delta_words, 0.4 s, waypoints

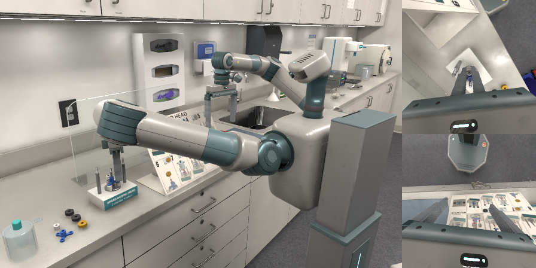R 86 379 1219, 0 100 0, -79 0 -61, 128. L -310 525 994, 0 100 0, 34 0 -94, 16. Base. Camera 615, 0 34 94, 100 0 0

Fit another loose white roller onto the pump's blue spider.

R right 0 tipaway 0 L left 1 down 2 tipaway 0 open 11 B500500500
